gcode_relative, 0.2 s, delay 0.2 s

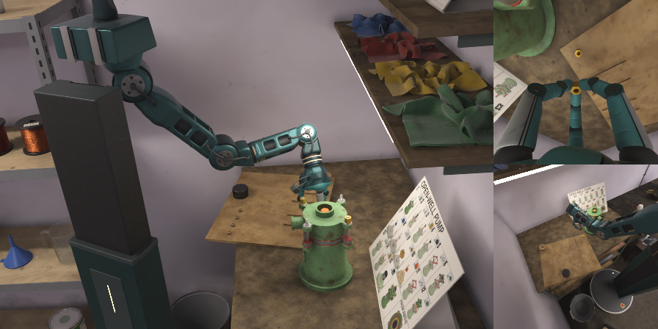R 348 -410 122, 0 0 -100, 74 68 0, 11, tips 0 -13 152, 12 7 151, -12 7 152. Base. Camera -928 -946 1041, 75 46 -47, 48 -87 -8

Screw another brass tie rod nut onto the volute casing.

G91 G1 X-10.0 Y-18.0 Z39.2 A0.2 B0.2 C0.8 S0.0
